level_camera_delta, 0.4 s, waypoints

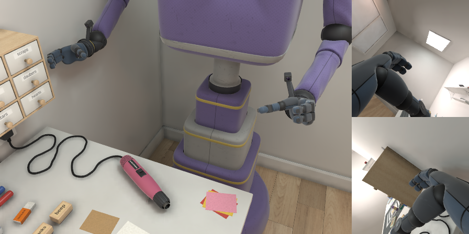R -343 428 892, 28 -8 -96, -95 12 -28, 83, tips 17 -11 104, 26 92 107, 7 92 107. L 224 390 546, -88 -11 -46, -46 43 78, 83, tips 17 11 104, 26 -92 107, 7 -92 107. Camera 666, 0 59 81, 100 1 0

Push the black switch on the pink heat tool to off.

R500578500500500500500 L500578501500500500500
